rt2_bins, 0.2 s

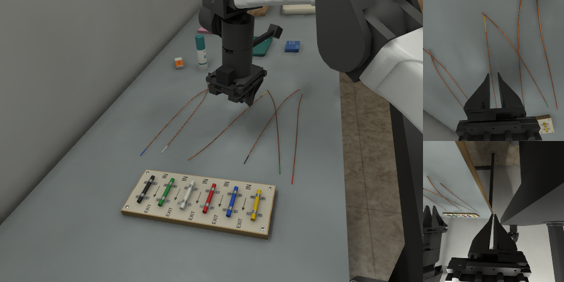R 224 -184 880, 4 74 -67, -100 8 3, 4. L 459 -78 837, 8 -3 -100, -95 30 -9, 18. Camera 290 520 1214, 32 -72 -61, -94 -33 -10

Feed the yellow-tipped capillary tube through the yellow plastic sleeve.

0 128 128 128 128 128 128 243 129 127 126 127 127 128 203
